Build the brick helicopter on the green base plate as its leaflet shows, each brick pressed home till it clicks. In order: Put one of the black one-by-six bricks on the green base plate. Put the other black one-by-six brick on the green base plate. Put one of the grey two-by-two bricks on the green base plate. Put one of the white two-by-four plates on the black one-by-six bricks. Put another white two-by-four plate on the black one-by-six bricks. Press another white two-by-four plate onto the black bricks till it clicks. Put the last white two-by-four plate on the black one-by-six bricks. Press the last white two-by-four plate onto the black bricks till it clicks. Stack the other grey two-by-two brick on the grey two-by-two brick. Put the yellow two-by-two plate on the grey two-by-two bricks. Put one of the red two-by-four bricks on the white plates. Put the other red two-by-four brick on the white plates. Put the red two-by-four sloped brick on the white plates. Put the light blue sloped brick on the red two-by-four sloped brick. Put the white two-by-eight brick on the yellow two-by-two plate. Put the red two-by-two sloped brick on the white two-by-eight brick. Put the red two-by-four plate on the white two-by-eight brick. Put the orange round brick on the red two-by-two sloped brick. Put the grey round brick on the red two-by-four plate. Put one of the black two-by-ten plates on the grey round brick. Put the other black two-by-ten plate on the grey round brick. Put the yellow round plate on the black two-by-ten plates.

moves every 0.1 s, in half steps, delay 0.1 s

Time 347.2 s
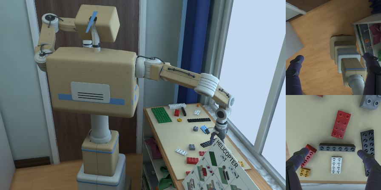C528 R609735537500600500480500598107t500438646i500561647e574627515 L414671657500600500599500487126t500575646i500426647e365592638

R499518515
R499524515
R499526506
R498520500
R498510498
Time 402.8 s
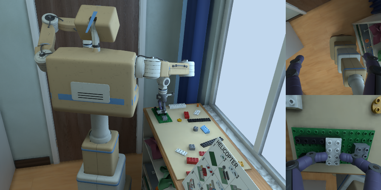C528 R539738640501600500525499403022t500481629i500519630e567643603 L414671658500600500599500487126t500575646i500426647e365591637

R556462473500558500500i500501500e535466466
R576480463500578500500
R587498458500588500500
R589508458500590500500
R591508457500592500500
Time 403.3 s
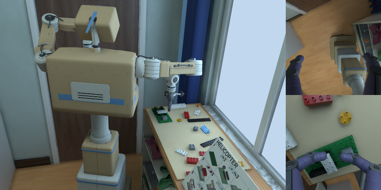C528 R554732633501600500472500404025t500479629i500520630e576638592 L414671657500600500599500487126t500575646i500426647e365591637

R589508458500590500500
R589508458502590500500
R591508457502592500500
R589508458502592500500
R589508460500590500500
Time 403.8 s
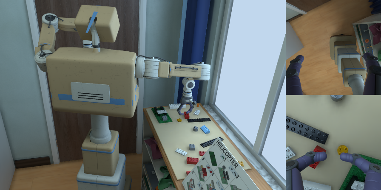C528 R579735623500600500410499457025t500479629i500521630e583638577 L414671658500600500599500487126t500575646i500426647e365591637

R591508457500592498500
R585506461500586498500
R578506462502578498500
R561504470502564498500
R550502475500554498500
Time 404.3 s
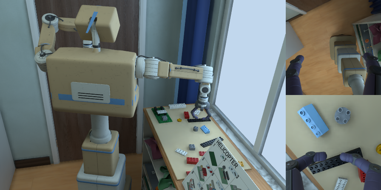C528 R602738613499600500406499535025t500479630i500521630e584638571 L414671658500600500599500487126t500575646i500426647e365592637

R535500482500538498500
R520500489502522498500
R509498494502510498500
R501496496500504500500
hold
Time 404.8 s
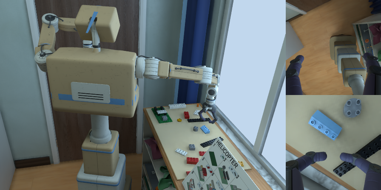C528 R611739609500600500422500562025t500479630i500521630e584640571 L414671658500600500599500487126t500575646i500426647e365592637

hold
B501500502
B505499511
B513497528
B521496545
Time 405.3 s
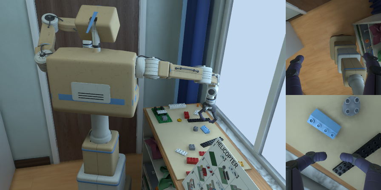C528 R611739612500600500421500562025t500479630i500521630e584640574 L413671657500600500599500489126t500575646i500426647e364592637

B524495552
B523495549
B517496537
B508499518
hold
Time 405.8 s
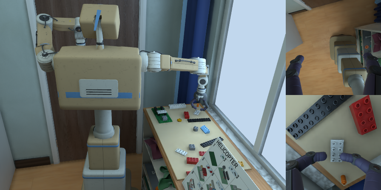C528 R604739650500600500412500548025t500479630i500521630e583640607 L401671664500600499600500505126t500575646i500426647e356592634

hold
hold
hold
hold
hold
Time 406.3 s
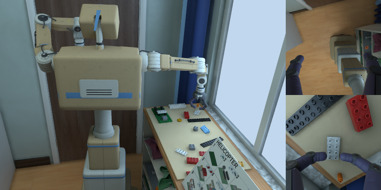C528 R603739651500600500412500547025t500479630i500521630e582640609 L400671663500600500600500505126t500575646i500426647e356592634

hold
hold
hold
hold
R498508498
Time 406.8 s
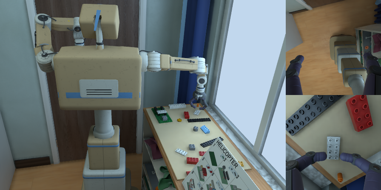C528 R603739650500600500412500548025t500479630i500521630e582640608 L400671662500600500600500505126t500575646i500426647e355591634

R498520498
R498524498
R498522500
R498516498
R498508498
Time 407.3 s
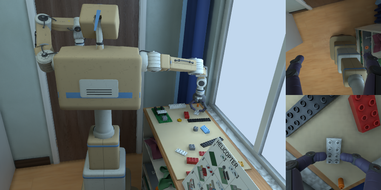C528 R603744651500600500412500548025t500479630i500521630e580643611 L400671662500600500600500505126t500575646i500426647e355592634

R498502496
hold
hold
hold
Rt500505500i500495500
hold
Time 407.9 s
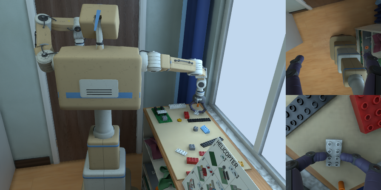C528 R603746651500600500412500548025t500479630i500521630e580645611 L400671662500600500600500505126t500575646i500426647e355591634

hold
Rt500503500i500495500
Rt500500499i500496498
Rt500503497i500491495
Rt500507495i500486491
Rt500509495i500486492
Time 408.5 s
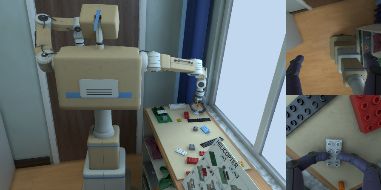C528 R603746651500600500412500548017t500482630i500516630e580645611 L400671662500600500600500505126t500575646i500426647e356592634

R496486498t500510495i500485492
R494468498
R474454507500506500500
R439450522500516500500
R407460536500524500500
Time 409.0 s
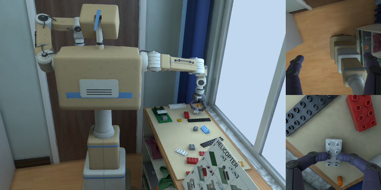C528 R601741651500600500413500549017t500483630i500516630e582641609 L400671662500600500600500505126t500575646i500426647e355592634

R386476546500528500500
R380488549500530500500
R378492551500532502500
R378494551500532502500
R378494549500532500500
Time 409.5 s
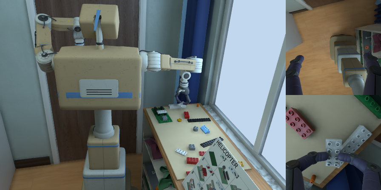C528 R570735665500600500430500571017t500483630i500516630e577643618 L400671662500600500600500505126t500575646i500426647e356592634

R380494547498530500500e443512572
R384492544500530502500e441496574
R399492540500526500500e440492566
R419494531500522500500e446494554
R439494524500516500500e454494542
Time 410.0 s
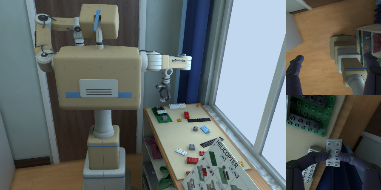C528 R543734676500600500449500586017t500483630i500516630e565644632 L400671662500600500600500505126t500575646i500426647e356591634

R461494516500510500500
R474496507500506502500
hold
R496496496502500500500
R498496496
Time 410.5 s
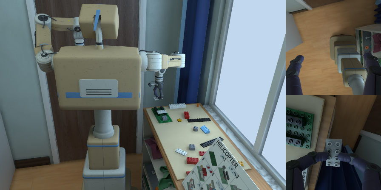C528 R534734680500600499457500590017t500483630i500516630e558644638 L400671662500600500600500505126t500575646i500426647e356591634

hold
B497503495
B490512481
B481523463
B475530451
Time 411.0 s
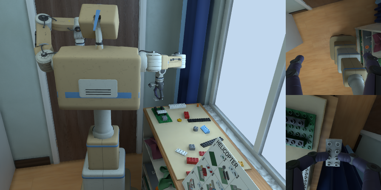C528 R535735674500600500460500592017t500483630i500516630e557644627 L401671662500600499600500502126t500575646i500426647e354591634

B473532447
B476527455
B485517472
hold
hold
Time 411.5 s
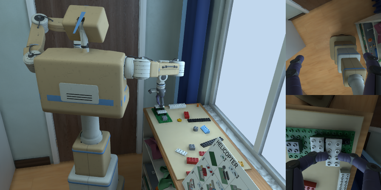C528 R535733648500600501474499596017t500483630i500516630e552644603 L400671655500600500599500487126t500575646i500426647e353592636

hold
hold
hold
hold
hold
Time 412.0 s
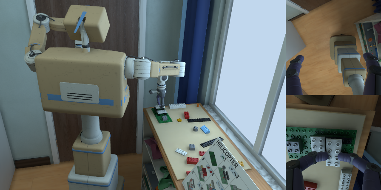C528 R536734648500600500474500597017t500483630i500516630e553644602 L402671656500600500599500487126t500575646i500426647e352591636

hold
hold
hold
R501500494
R503504493500502500500
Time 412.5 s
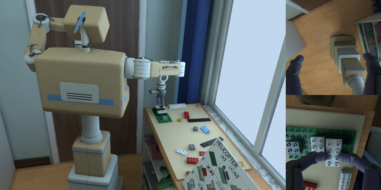C528 R536734649500600500474500597017t500483630i500516630e553644602 L402671656500600500599500487126t500575646i500426647e352591636

R503506495
R502504498
R497502497
R495500497
Rt500510494i500486493
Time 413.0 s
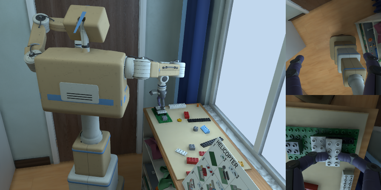C528 R537736648500600500475500597017t500483630i500516630e552645602 L402671656500600500599500487126t500575646i500426647e352591636

R498498498
hold
hold
hold
R499500496500500498500
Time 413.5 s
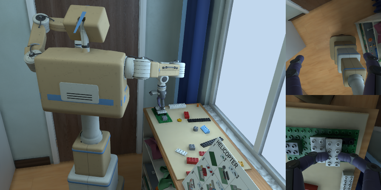C528 R537737648500600500475500597017t500483630i500516631e552645602 L402671656500600500599500487126t500575646i500426647e352591636

R499504496497500497500
R499504496
R499502496
hold
R499498494
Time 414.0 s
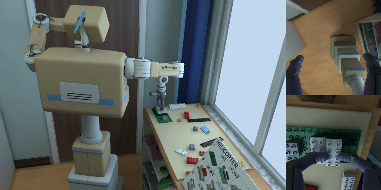C528 R537738648501600499475502597017t500483630i500516631e551645603 L401671656500600500599500487126t500575646i500426647e352591636

R497498495
R497500497
R498500498
R498500498
R498500498
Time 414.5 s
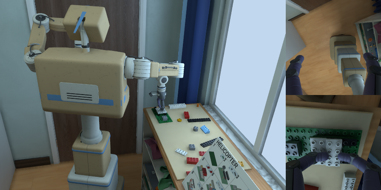C528 R537739647501600499475502597017t500483630i500516631e551646603 L401671656500600500599500487126t500575646i500426647e352591636

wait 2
R498506498
R498512498
R500514498
R500514498
R499514496
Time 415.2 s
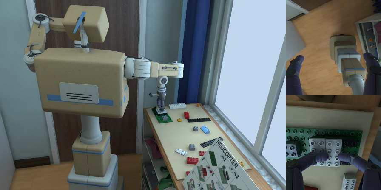C528 R537740648501600499475501597017t500483629i500516630e551646603 L401671656500600500599500487126t500575646i500426647e353591636

R499514496t500510496i500485492
hold
hold
R499504496t500505499i500492497
R499496496t500500501i500499500
R499494496t500498500i500502500
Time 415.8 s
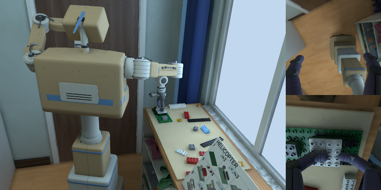C528 R537740648502600498475502597017t500482628i500516630e550647603 L401671656500600500599500487126t500575646i500426647e353592636

hold
R497494497
hold
R498488498t500499500
R498484500
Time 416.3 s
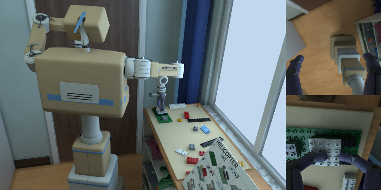C528 R537739648501600499475502597021t500481628i500518630e551646603 L402671656500600500599500487126t500575646i500426647e352591636

R493484516502500502500i500501501
R489492531t500500501
R491498525502500502500i500502501
R494504508t500500501
R498508498
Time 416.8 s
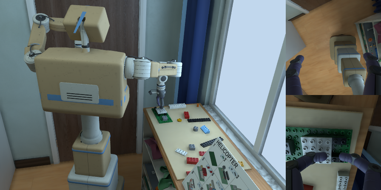C528 R536737652500600500475500597022t500480629i500519631e548646606 L401671656500600500599500487126t500575646i500426647e352591636

R499510496
R499516496
R497524497t500499502
R498522498t500498504
Rt500497507
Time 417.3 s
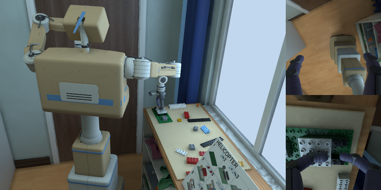C528 R536740652500600500475500597022t500482625i500520631e547647606 L401671655500600500599500487126t500575646i500426647e353591636

Rt500496509
Rt500495510
Rt500495511
R496504501t500494511
R496492501t500494511
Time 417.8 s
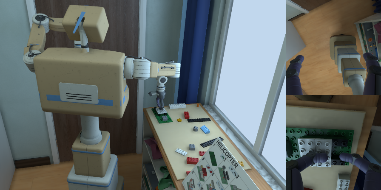C528 R536740652501600499475501597022t500482625i500520631e547647607 L401671656500600500599500487126t500575646i500426647e353592636

R498488498t500494509
R498486492t500494507
R501484477500504500500
R507484459500508500500t500496502
R516488427502516500500t500502496
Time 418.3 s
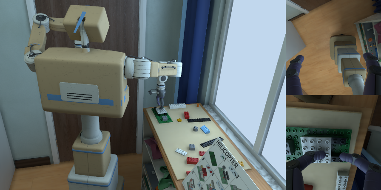C528 R536737651500600500476500597028t500475636i500520631e550645605 L401671656500600500599500487126t500575646i500426647e352591636

R524494398500524500500t500504494
R529500381500528502500e563492408
R532502378500528502500t500502497e556486403
R535502373498530500500e549480399
R537500373498530500500
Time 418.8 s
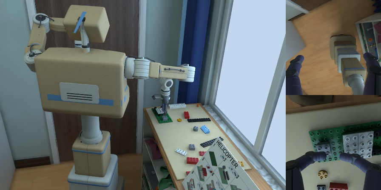C528 R543736626500600501496499600025t500479631i500520631e565644583 L402671656500600500599500487126t500575646i500426647e352591636

R538500377498530500500
R540502378500528500500
R538502377500528502500
R538502375500528502500
R536500375500526502500
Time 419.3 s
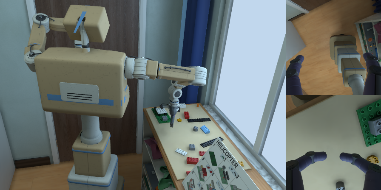C528 R555737591501600500525500597025t500479630i500520631e574631551 L402671656500600500599500487126t500575646i500426647e352591636

R533500374500526500500
R525500375500526500500e487446431
R520500377500524500500
R508500390500522502500
R502500401500520500500
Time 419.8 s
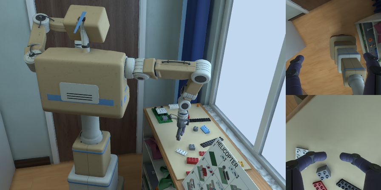C528 R562738562501600500545500589025t500479630i500520631e571619536 L401671656500600500599500487126t500575646i500426647e352592636

R497500421502516500500
R492498436502514500500
R492498455500510500500
R492498473500506500500
R495498485500504500500
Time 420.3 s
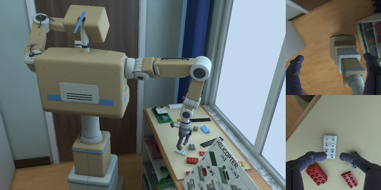C528 R562739542500600500558500582025t500479630i500520631e569613530 L401671656500600500599500487126t500575646i500426647e352592636

hold
hold
hold
R496510501
R494522501
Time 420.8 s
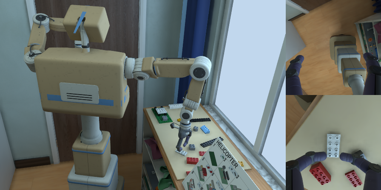C528 R562739540500600500559500581025t500479630i500520631e569613530 L402671656500600500599500487126t500575646i500426647e353592636

R494526501
R494522501
R496516499
R496510499
R498504498
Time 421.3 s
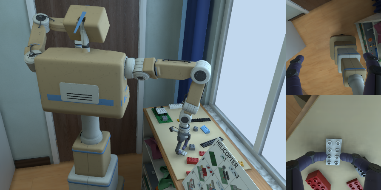C528 R561745541500600500559500581025t500479630i500520631e571619534 L402671656500600500599500487126t500575646i500426647e352592636

hold
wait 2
Rt500504500i500495500
hold
Rt500504500i500495500
Rt500503500i500495500
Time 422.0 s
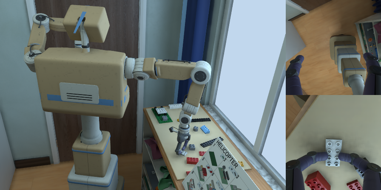C528 R561746541500600500559500581018t500482630i500516631e571620535 L401671656500600500599500487126t500575646i500426647e352592636

Rt500500499i500497498
Rt500504497i500491495
Rt500507495i500486492
Rt500509495i500486492
R498488498t500510495i500484492
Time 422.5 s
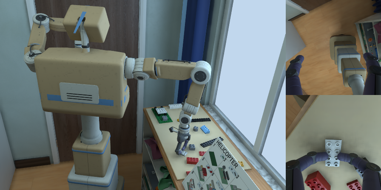C528 R561746541500600500559500581017t500482630i500515631e571620535 L402671656500600500599500487126t500575646i500426647e353592636

R498470500
R501456522500496500500
R505452558500488502500
R506460591500480500500
R500476611500476500500
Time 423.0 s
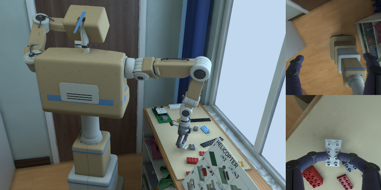C528 R562737549500600500554500584017t500482630i500515631e569614532 L401671656500600500599500487126t500575646i500426647e352592636

R489490617500474500500
R478496622500474500500
R471494619500476500500
R467494618500476498500
R463494619500476498500
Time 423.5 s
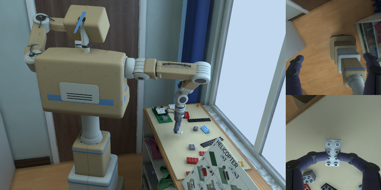C528 R557735584500600501531500595017t500482630i500515631e574628547 L402671656500600500599500487126t500575646i500426647e352592636

R460494615500474500500
R459494618500474500500e487556607
R458494616500472498500
R460494615500472498500
R460494614500472498500
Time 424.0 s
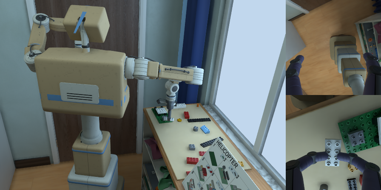C528 R547734612499600500509500600017t500482630i500515631e571640568 L402671656500600500599500487126t500575646i500426647e352592636

R462494613500472498500e453512611
R462494615502472500500e447490612
R469492607502474500500e443488601
R474492596502478498500e440492587
R478496577502482498500e444500568
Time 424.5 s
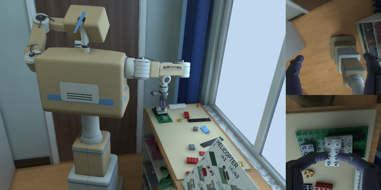C528 R538734644499600499483501599017t500482630i500515631e556642600 L401671656500600500599500487126t500575646i500426647e352591636

R483498563502486500500
R487502544502490500500
R491506525502494500500
R494508510502496498500
R498508500
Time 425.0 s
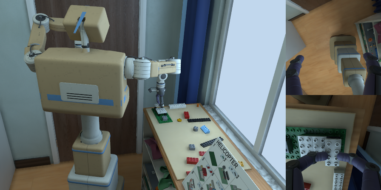C528 R535735655500600500475500597017t500482631i500515631e547643609 L401671656500600500599500487126t500575646i500426647e352591636

R498504498
R500502498
hold
hold
R497496497
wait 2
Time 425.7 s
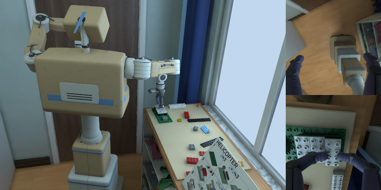C528 R535737656500600500474500597017t500482631i500515631e546643609 L401671656500600500599500487126t500575646i500426647e352591636

hold
hold
R499496494
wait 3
R496498499
R496500499502500498500
R497502497501500496500
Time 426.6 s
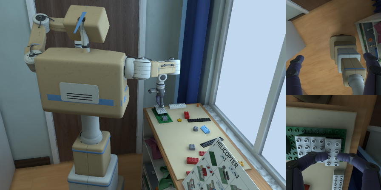C528 R535737655500600500475500597017t500482631i500515631e546643609 L401671656500600500599500487126t500575646i500426647e352591636

R499502496
R497500497
R497500497
hold
R499498496
